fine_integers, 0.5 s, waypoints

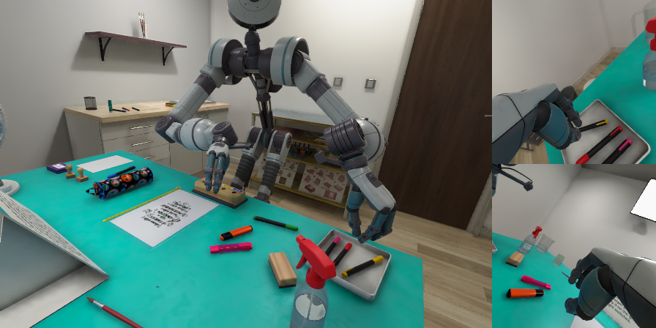R 669 242 122, 52 24 -82, 74 35 57, 30, tips 22 33 153, 34 83 154, 9 84 155. L 601 680 100, -1 -2 -100, -29 -96 2, 0, tips 22 -45 153, 33 -65 154, 9 -66 154. Base. Camera 1219 706 466, -79 -50 -34, -55 83 6
66855,24211,12161,14575,22999,7120,3014,2165,3274,15280,3374,8293,15427,932,8363,15468,60091,68001,9997,30845,-4520,-95,20,2155,-4487,15282,3345,-6510,15434,941,-6585,15411,0,0,0

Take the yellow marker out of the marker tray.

65243,27630,12167,14588,22960,7236,3061,2171,3213,15293,3386,8354,15462,930,8434,15476,60028,65062,11176,30190,-5916,-374,26,2065,-4820,15285,3326,-6483,15421,904,-6439,15399,2,4,-2
